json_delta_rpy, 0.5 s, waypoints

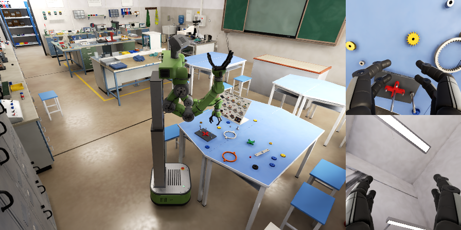R 326 -240 927, -8 -8 99, -99 -8 -9, 126, tips 18 -74 147, 18 74 147, -18 74 147, -18 -74 147. L 477 208 99, -2 -1 -100, 81 -59 -1, 52, tips 18 34 147, 18 -34 146, -18 -34 146, -18 34 146. Base. Camera 9 -1520 1233, 1 86 -51, 100 -1 0

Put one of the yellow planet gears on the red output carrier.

{"right": {"position": {"x": -1.3, "y": 0.0, "z": 0.2}, "rotation": {"roll": 0.0, "pitch": -0.1, "yaw": 0.0}, "thumb": {"thumb_x": 0.0, "thumb_y": 0.1, "thumb_z": 0.0}, "index": {"index_x": 0.0, "index_y": -0.2, "index_z": 0.1}, "middle": {"middle_x": 0.0, "middle_y": -0.2, "middle_z": 0.1}, "ring": {"ring_x": 0.0, "ring_y": 0.2, "ring_z": 0.1}}, "left": {"position": {"x": 54.7, "y": 27.9, "z": -49.0}, "rotation": {"roll": 0.5, "pitch": -0.9, "yaw": 8.1}, "thumb": {"thumb_x": 0.0, "thumb_y": -0.4, "thumb_z": -0.4}, "index": {"index_x": 0.0, "index_y": -0.3, "index_z": 0.0}, "middle": {"middle_x": 0.0, "middle_y": -0.3, "middle_z": 0.0}, "ring": {"ring_x": 0.0, "ring_y": 0.3, "ring_z": 0.0}}, "base": {"forward": -0.1, "left": -0.2, "turn_left": 0.0}}
